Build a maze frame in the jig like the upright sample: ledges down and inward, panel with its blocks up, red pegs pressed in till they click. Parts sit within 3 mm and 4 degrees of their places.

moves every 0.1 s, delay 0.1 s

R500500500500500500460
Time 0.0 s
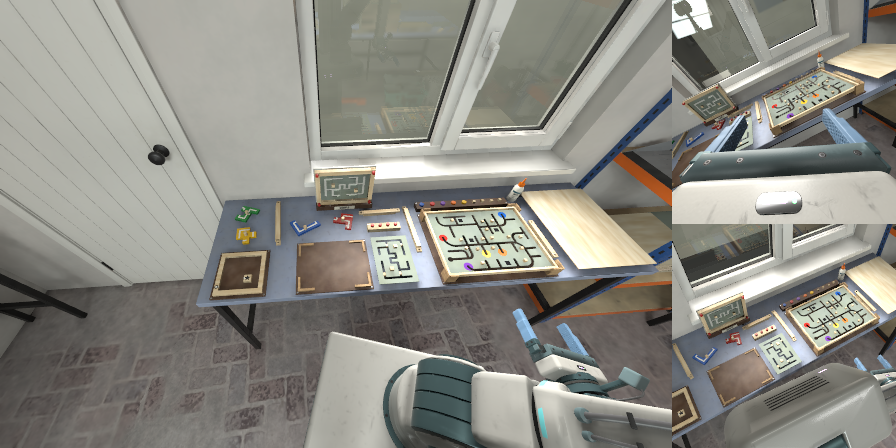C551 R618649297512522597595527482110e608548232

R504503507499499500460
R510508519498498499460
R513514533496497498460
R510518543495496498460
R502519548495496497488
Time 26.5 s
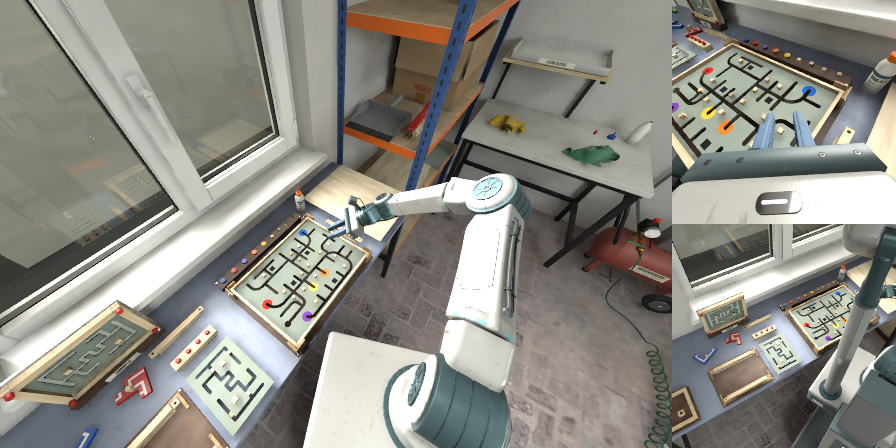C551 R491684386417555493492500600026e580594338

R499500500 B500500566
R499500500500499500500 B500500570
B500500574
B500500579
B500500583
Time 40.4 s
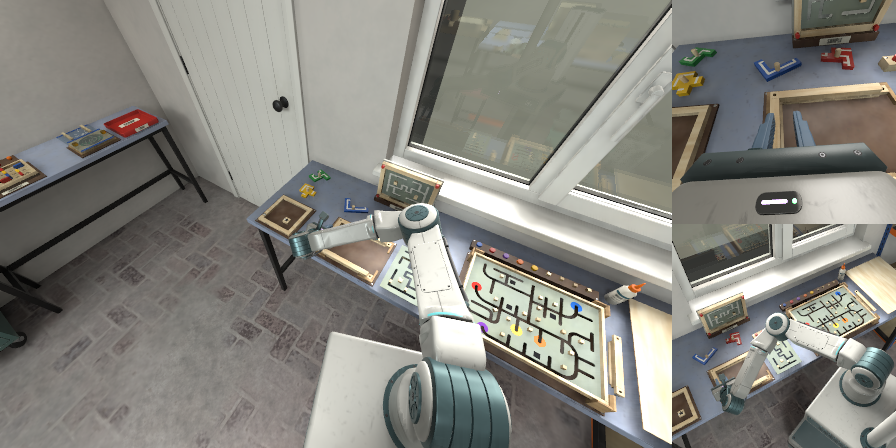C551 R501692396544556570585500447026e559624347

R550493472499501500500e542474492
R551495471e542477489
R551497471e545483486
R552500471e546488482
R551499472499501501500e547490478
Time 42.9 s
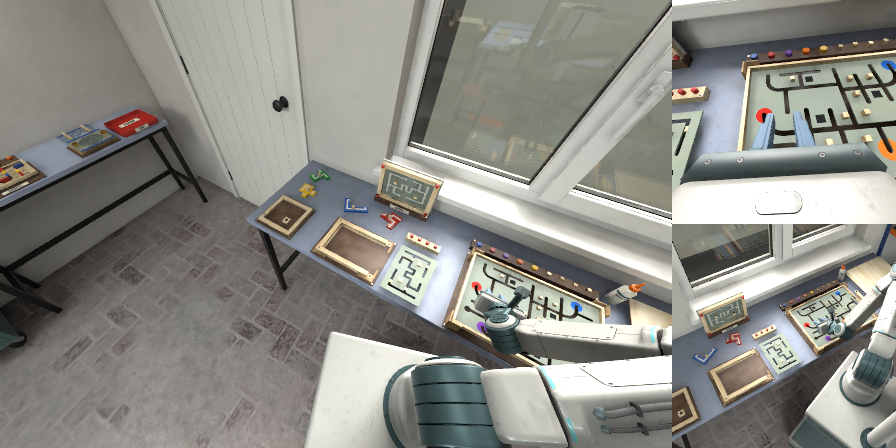C551 R626689328544559567584500445026e631579253

R545500465
R548500468
R549500469499500501500
R549500469
R549500470e490509457
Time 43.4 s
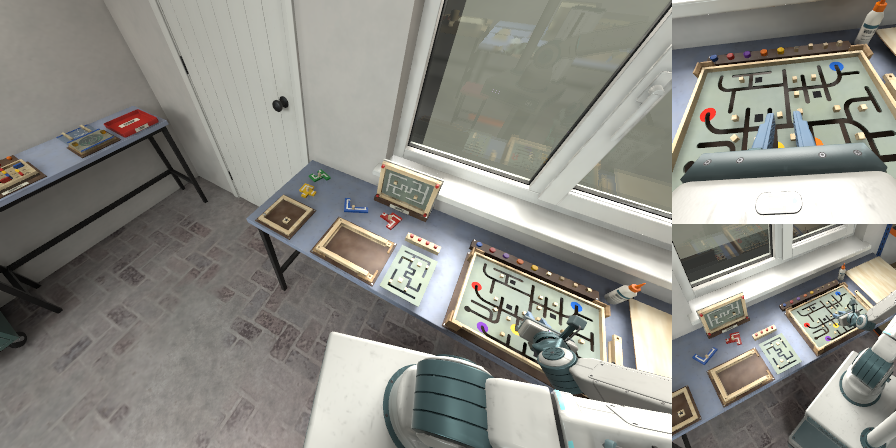C551 R652689308544560567584500445026e625575227

R549500470e488521447
R550500470e487529447
R550502470e486539448
R550504471e486546452
R549505471499500500500e487553459
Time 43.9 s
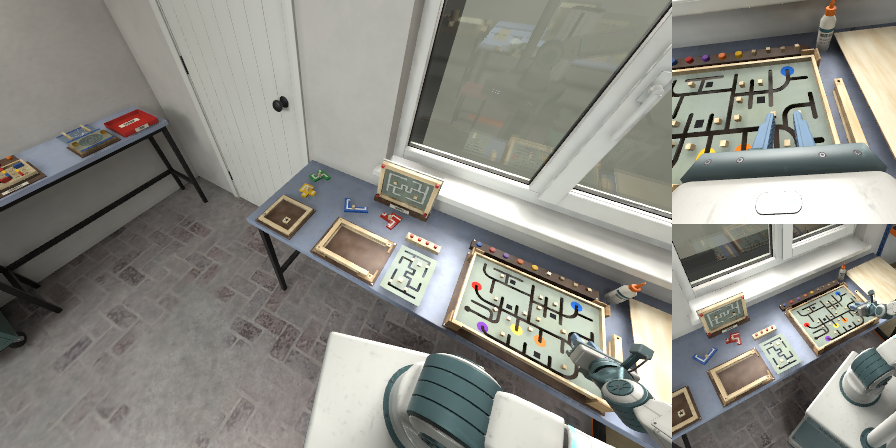C551 R675689294544561566584500445026e620586206

R547507472e488557468
R542509475e490558477
R531511482e493546487
R520510488
R509507496
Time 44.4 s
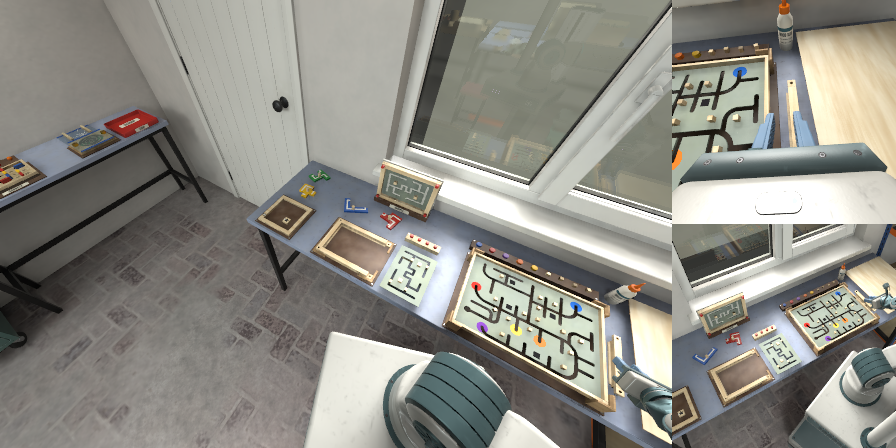C551 R698694280543561566584500445026e614616190

R503502499
hold
hold
hold
hold
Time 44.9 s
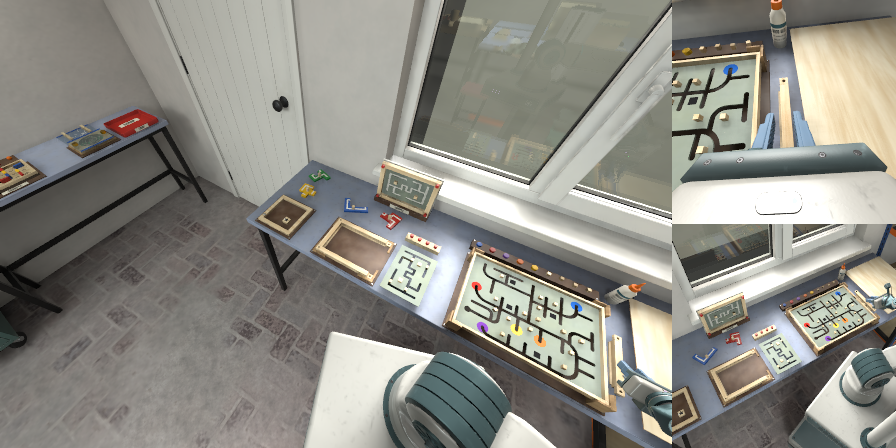C551 R699695279544561566584500445026e614617190

R499499501
hold
hold
hold
R504506505
R507512509
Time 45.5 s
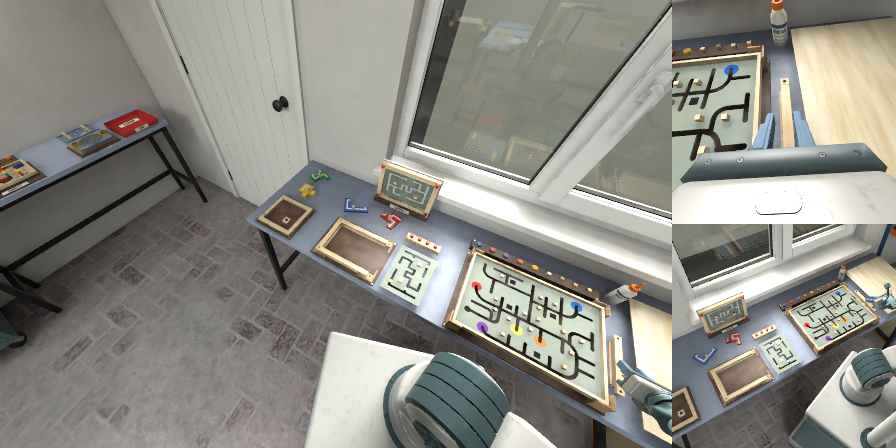C551 R699694280544561566584500445026e614616191

R508516512e507516510
R508516510e508516511
R506513508e506513509
R504511506e503509506
R502505503e501505503
